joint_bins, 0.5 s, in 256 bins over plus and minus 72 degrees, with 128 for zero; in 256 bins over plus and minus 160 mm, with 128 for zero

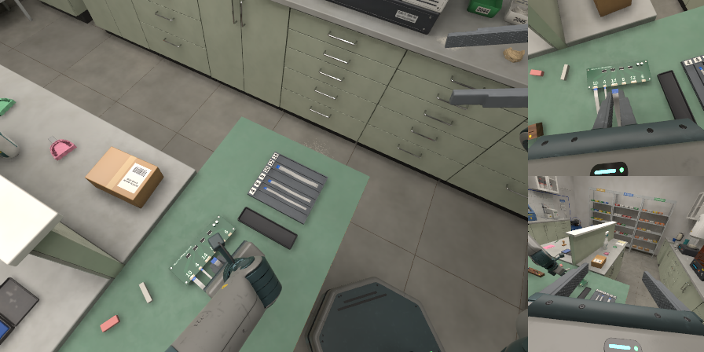R joints 51 11 -30 142 -131 88 23, 501 76 491, 47 84 -29, 88 -48 2, 128. L joints 17 94 -63 132 25 -58 -75, 376 556 86, 37 27 -89, 59 -81 0, 14. Torso joints 863. Camera 216 501 816, 45 -15 -88, -27 -96 3

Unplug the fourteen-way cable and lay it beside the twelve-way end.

128 128 128 128 128 128 128 255 142 95 142 130 138 82 121 8 128
